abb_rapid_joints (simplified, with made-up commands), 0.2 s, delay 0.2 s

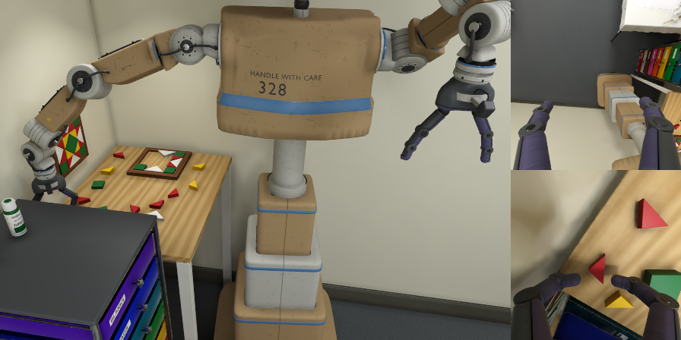R joints 9 74 -76 38 -27 32 -46, 77 -731 34, 0 0 -100, -45 89 0, 40, tips 0 -28 130, 0 28 131. L joints 137 22 -122 85 -84 44 -127, 409 257 480, 0 0 -100, 0 -100 0, 126, tips 0 75 146, 0 -74 147. Torso joints 655. Base. Camera 1068 -96 840, -85 -1 -53, -2 100 3
T_ROB_R: MoveAbsJ [8.5,74.3,-75.5,38.2,-26.7,32.0,-46.1], v10, fine, tool0;
T_ROB_R: g_MoveTo 40.0;
T_ROB_R: Set_thumb [0.0,-28.4,130.0];
T_ROB_R: Set_index [0.0,28.2,130.8];
T_ROB_L: MoveAbsJ [137.3,22.0,-122.4,85.5,-83.8,43.6,-126.9], v10, fine, tool0;
T_ROB_L: g_MoveTo 126.1;
T_ROB_L: Set_thumb [0.0,74.6,146.0];
T_ROB_L: Set_index [0.0,-74.0,146.6];
Set_torso [655.3];
Set_base [0.0,0.0,0.0];

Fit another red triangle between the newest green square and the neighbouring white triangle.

T_ROB_R: MoveAbsJ [9.3,72.3,-76.6,35.1,-26.5,33.0,-46.6], v80, fine, tool0;
T_ROB_R: g_MoveTo 36.1;
T_ROB_R: Set_thumb [0.0,-26.4,129.5];
T_ROB_R: Set_index [0.0,24.7,129.8];
Set_base [-0.1,0.0,0.0];
